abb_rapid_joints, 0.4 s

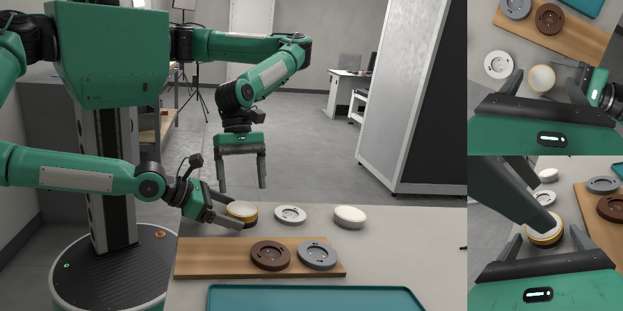R joints 60 27 -87 91 -120 15 4, 635 82 22, 38 82 -43, 91 -42 0, 96. L joints 92 34 -105 104 -116 62 -119, 644 98 92, 42 -13 -90, -32 -95 -1, 85. Torso joints 608. Camera 1137 -317 418, -74 57 -37, 59 80 6
T_ROB_R: MoveAbsJ [60.3,26.9,-87.3,91.1,-120.5,15.5,3.8], vmax, fine, tool0;
T_ROB_R: g_MoveTo 96.2;
T_ROB_L: MoveAbsJ [91.7,33.8,-105.1,104.2,-116.1,61.6,-119.3], vmax, fine, tool0;
T_ROB_L: g_MoveTo 84.7;
Set_torso [607.9];

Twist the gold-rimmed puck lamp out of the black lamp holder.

T_ROB_L: MoveAbsJ [88.4,33.5,-106.5,102.9,-119.8,59.3,-118.2], vmax, fine, tool0;
